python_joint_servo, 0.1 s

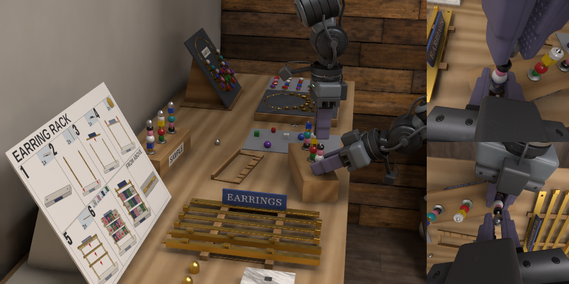R joints 63 -19 -113 78 -72 -22 1, 238 151 156, 0 0 -100, -13 99 0, 15. L joints -47 9 -13 98 0 8 -5, 237 152 75, 82 -26 -50, -30 -95 0, 26. Torso joints 701. Base. Camera 364 1515 655, 8 -93 -36, -100 -9 1
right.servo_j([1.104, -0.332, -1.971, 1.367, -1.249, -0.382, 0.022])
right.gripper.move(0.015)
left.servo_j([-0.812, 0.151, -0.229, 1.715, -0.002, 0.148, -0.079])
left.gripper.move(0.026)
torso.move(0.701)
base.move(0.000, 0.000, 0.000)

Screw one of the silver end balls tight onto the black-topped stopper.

right.servo_j([1.086, -0.332, -1.991, 1.338, -1.221, -0.387, -0.004])
right.gripper.move(0.000)
left.gripper.move(0.000)
